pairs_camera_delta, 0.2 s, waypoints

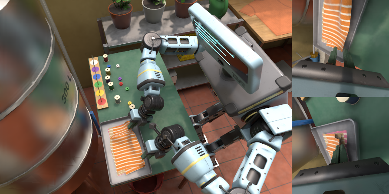R -77 150 1034, -54 59 59, 79 12 60, 2. L 3 269 922, -49 60 64, 83 8 56, 21. Base. Camera 983, 0 -57 -82

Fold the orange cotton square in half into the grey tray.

R: position x=+0 y=+0 z=+0 grip=+2 | L: position x=-9 y=-4 z=-8 rotation rx=+1.1 ry=+3.4 rz=-2.3 grip=-3 | base forward=+0 left=+0 turn_left=+0.0
